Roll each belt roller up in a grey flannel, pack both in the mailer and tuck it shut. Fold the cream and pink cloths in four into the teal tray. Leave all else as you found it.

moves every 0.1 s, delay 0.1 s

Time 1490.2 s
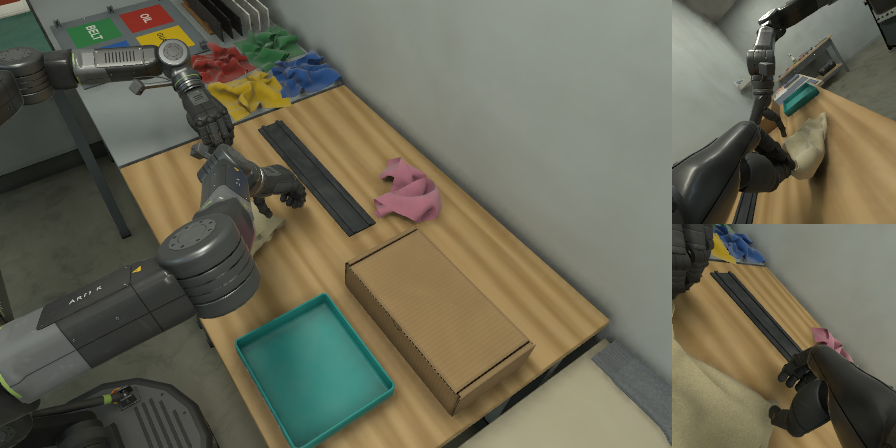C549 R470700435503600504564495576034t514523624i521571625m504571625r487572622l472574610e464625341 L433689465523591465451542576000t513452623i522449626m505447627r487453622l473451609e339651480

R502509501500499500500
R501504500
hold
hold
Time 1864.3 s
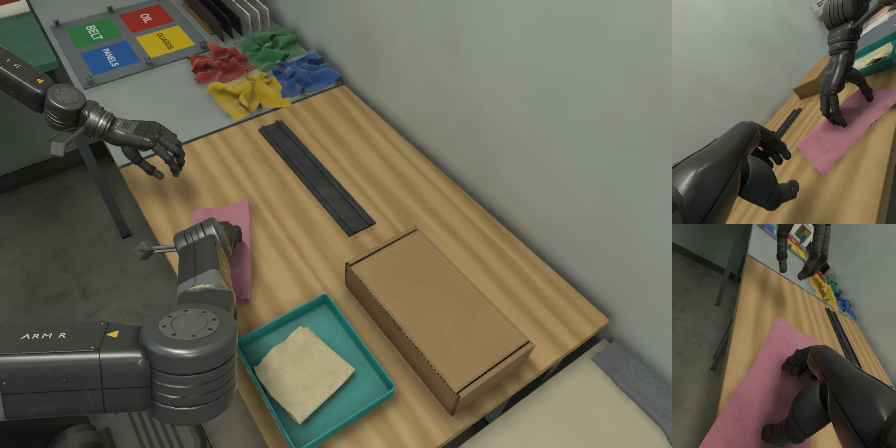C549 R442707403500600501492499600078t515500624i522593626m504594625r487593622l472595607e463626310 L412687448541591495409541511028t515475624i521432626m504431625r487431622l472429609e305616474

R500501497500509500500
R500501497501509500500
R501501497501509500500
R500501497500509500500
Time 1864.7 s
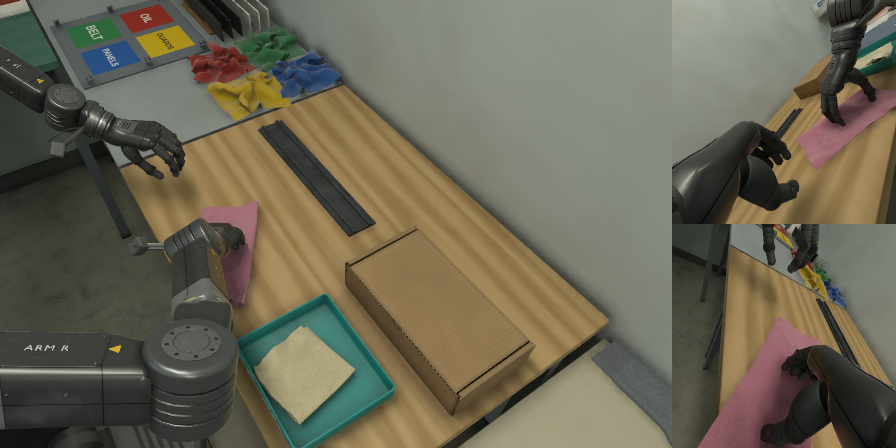C549 R442707403500600502505498600078t515500624i522593626m504593625r487593622l472595607e462630307 L411687448541591495409541511028t515475624i521432626m504431625r487431622l472429609e305616474

R500501497500509500500
R500501497501510500500
R500501496501510500500t501501501
R500501496500510500500
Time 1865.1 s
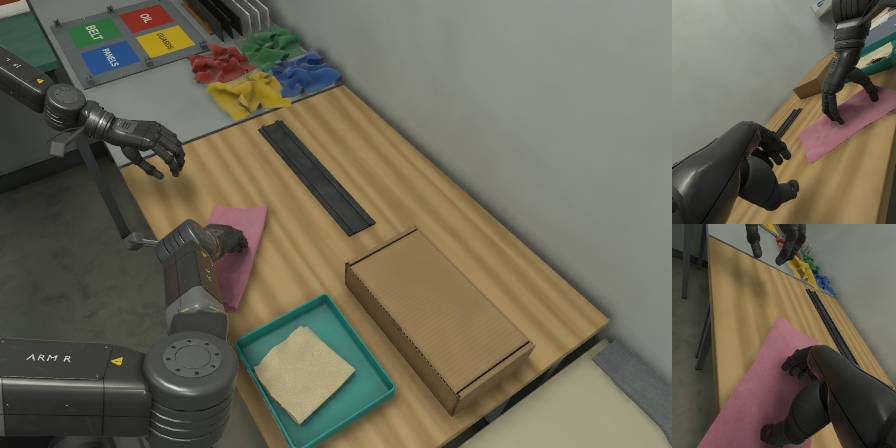C549 R442707402501600502518498598078t515500624i522593626m504593625r487593622l472595607e461634306 L411687448541591495409541510028t515475624i521432626m504431625r487431622l472429609e305616474

R501501496500510500500
R500502496501509500500t501501500
R500502496501509500500
R500501496501510500500t501501500i499499500m500499500r500497500l500497501
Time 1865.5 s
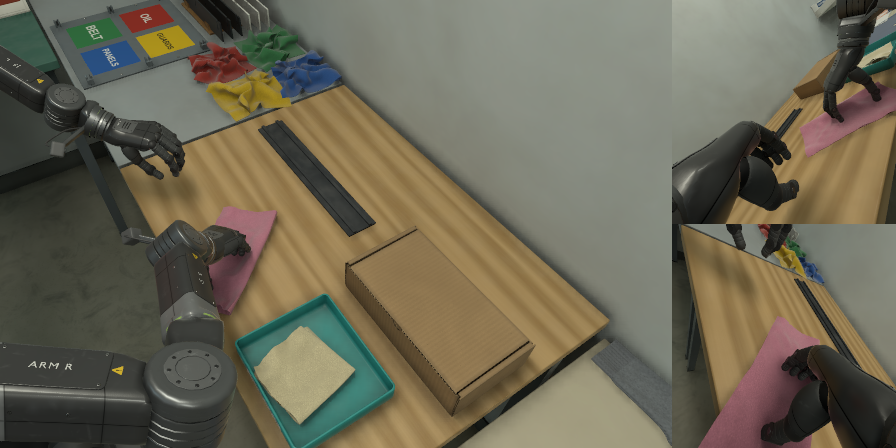C549 R443707401501600501531499595077t515501625i522593626m504593625r487593622l472595607e460637305 L411687448541591495409541510028t515475624i521432626m504431625r487431622l472429609e305616474

R500501496501510500500t501505500i499496500m500497500r500494500l500494502
R499501496501509500500t500503500i500497500r500494500
R499501495500509500500r500495500l500496501
R499501495500510500500i500499500m500498500r500496500l500497500
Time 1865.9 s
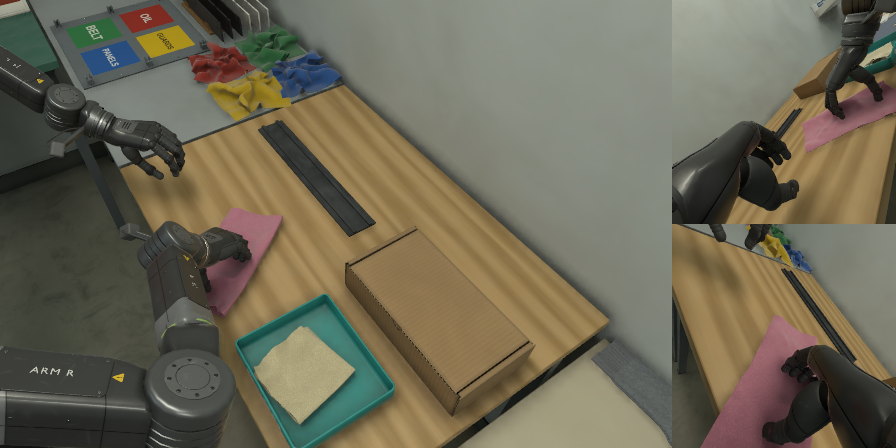C549 R443707399501600501544499590072t514504624i521590626m504591625r487587622l472589609e459640305 L411687448541591495409541510028t515475624i521432626m504431625r487431622l472429609e305616474

R500501496501510500500m500498500l500497500
R500501496501509500500r500498500
R499501495500509500500i500499500l500499500
R499501495500510499500m500499500r500499500
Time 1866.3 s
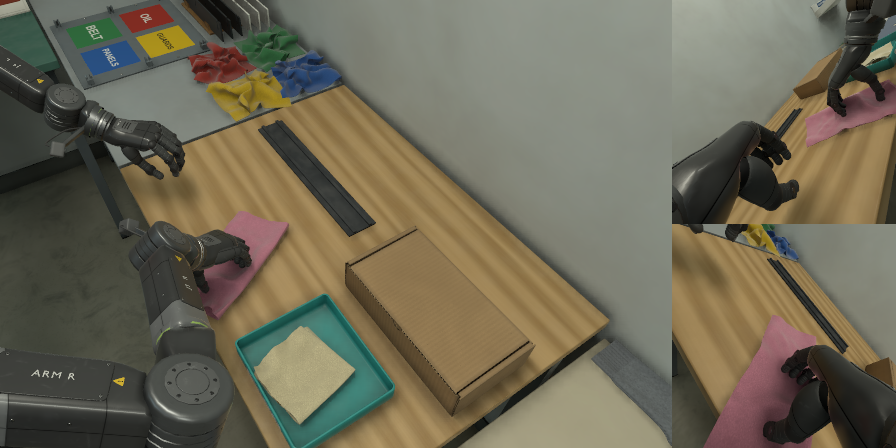C549 R443707398500600501556499583070t514504624i521589626m504589625r487584622l472586609e458643305 L411687448541591495409541510028t515475624i521432626m504431625r487431622l472429609e305616474

R499501495501510499500l500499500
R499501495501509500500r500499500
R499502495500508500500m500499500
R499501495500508500500
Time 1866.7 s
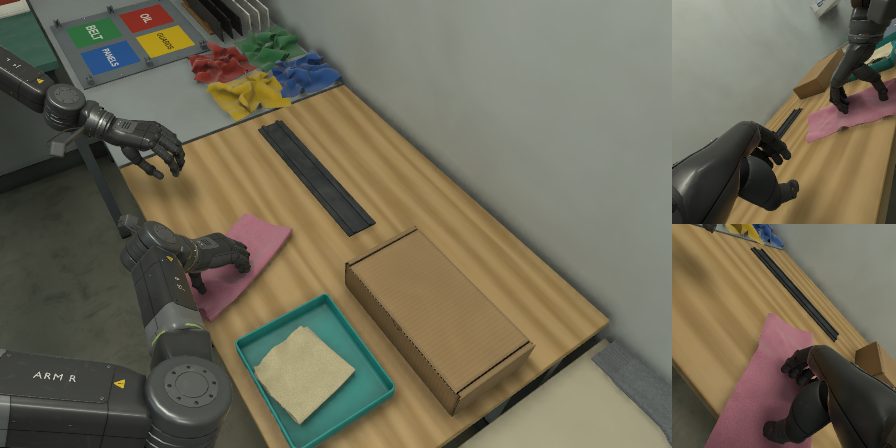C549 R443707397501600501566499575069t514504624i521589625m504588625r488583622l473585609e457645305 L411687448541591495409541510028t515475624i521432626m504431625r487431622l472429609e305616474

R499501495500509500500
R499501495501509500500r500499500
R499501495501509499500
R499501494500509499500
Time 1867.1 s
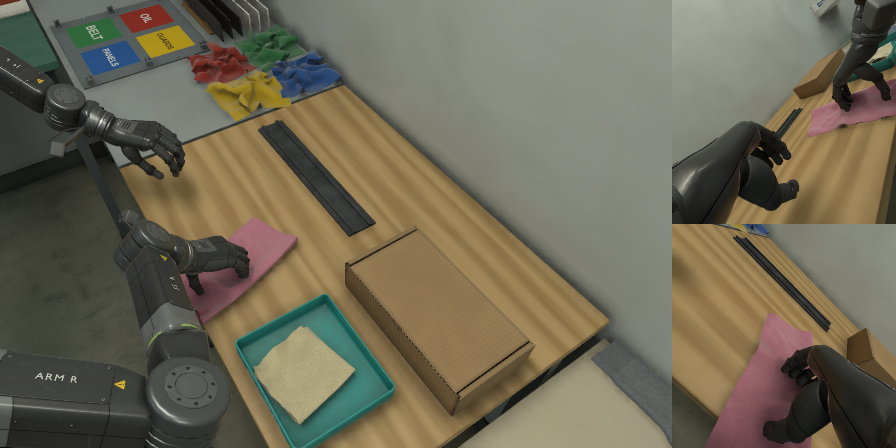C549 R443707395501600501575498566069t514504624i521589625m504588625r488583622l473585609e456648306 L411687448541591495409541510028t515475624i521432626m504431625r487431622l472429609e305616474

R498502494500509500500
R498502495500508500500
R498501496500506500500i500499500
R499501497500505499500
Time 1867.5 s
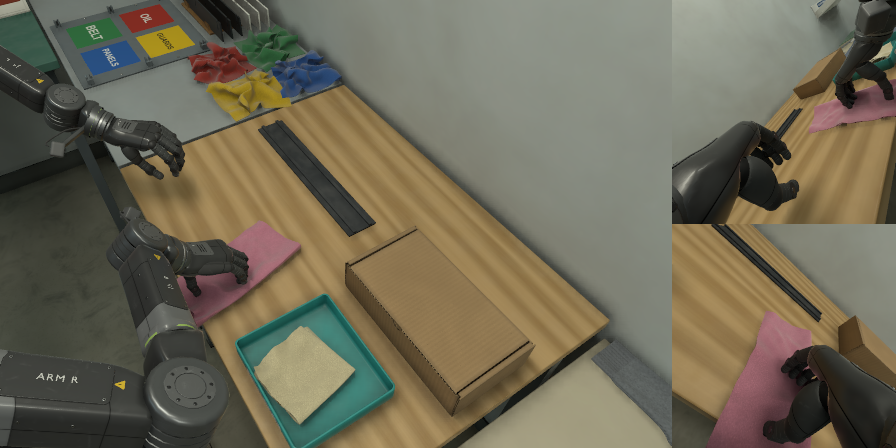C549 R442707394501600501582499557069t514504624i521588625m504588625r488583622l473585609e455650307 L411687448541591495409541510028t515475624i521432626m504431625r487431622l472429609e305616474

R499501497
R499501498501502500500l500499500
hold
R500501498
